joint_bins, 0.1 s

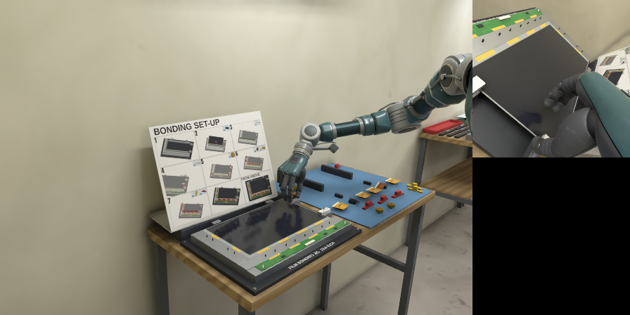R joints -7 60 -2 87 101 -56 -67, 445 -378 61, 8 11 -99, 65 75 13, 43, tips 18 16 125, 24 74 126, 7 74 126, -10 40 66, -21 39 59. Torso joints 784. Base. Camera 693 797 565, -5 -95 -30, -100 5 1

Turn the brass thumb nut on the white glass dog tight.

134 127 125 124 127 126 127 99 128 129 128 128 128 128 128 128 128 128 128 128 128 128 128 128 128 128 128
